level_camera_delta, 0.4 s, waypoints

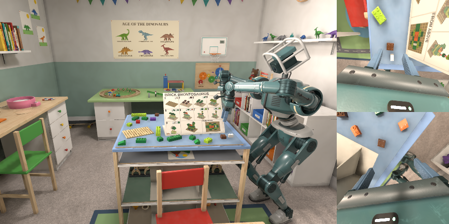R 425 406 1544, -1 100 1, 64 -1 77, 110. L 358 437 1225, -14 99 1, 9 0 100, 54. Base. Camera 584, 0 31 95, 100 0 0

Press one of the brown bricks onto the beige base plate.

R500500500 L506573493500484484500 B500500500
